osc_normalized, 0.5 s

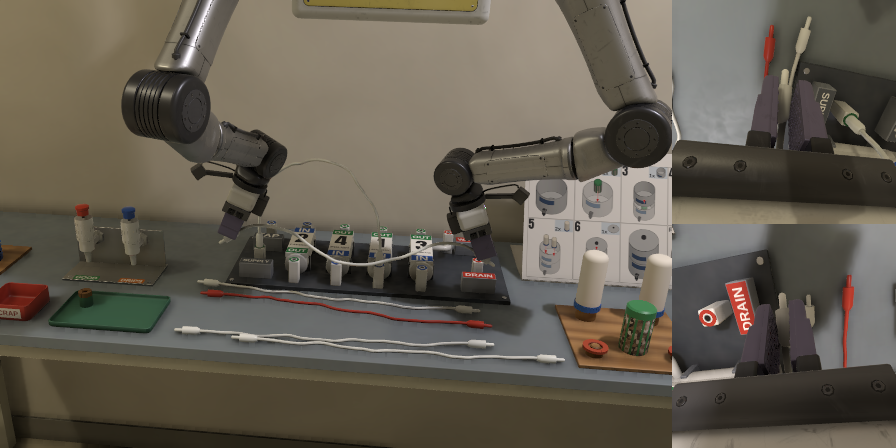R 87 -207 120, 0 -40 -92, -100 0 0, 13. L 73 302 138, -2 40 -92, 100 4 0, 13. Base. Camera -1172 -33 678, 92 9 -38, 11 -99 2

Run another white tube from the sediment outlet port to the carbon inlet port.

[0.659, 0.200, 0.158, 0.547, 0.002, -0.017, 1.00, 0.658, 0.086, 0.182, -0.543, -0.023, 0.026, 0.99, 0.000, 0.000, 0.000]
